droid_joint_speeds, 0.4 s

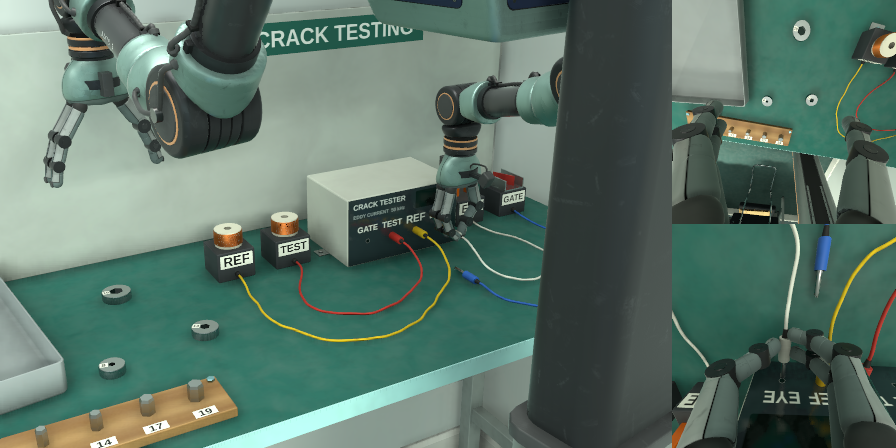R joints 14 18 61 17 -78 -96, 466 -388 54, -2 0 -100, 5 100 0, 7, tips 0 -12 143, 12 12 145, -12 13 145. L joints 31 -3 81 -3 -112 91, 568 214 279, 0 0 -100, 0 -100 0, 126, tips 0 75 145, 12 -74 147, -12 -74 147. Torso joints 930. Base. Camera -446 597 616, 73 -57 -38, -61 -79 0

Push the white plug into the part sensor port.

[0.19, -0.03, -0.26, -0.04, 0.06, -0.06, 1.00, 0.000, 0.000, 0.000, 0.000, 0.000, 0.000, 0.000, 0.000, 0.000, 0.00, 0.00, 0.00, 0.00, 0.00, 0.00, 0.00, 0.000, 0.000, 0.000, 0.000, 0.000, 0.000, 0.000, 0.000, 0.000, 0.000, 0.000, 0.000, 0.000]
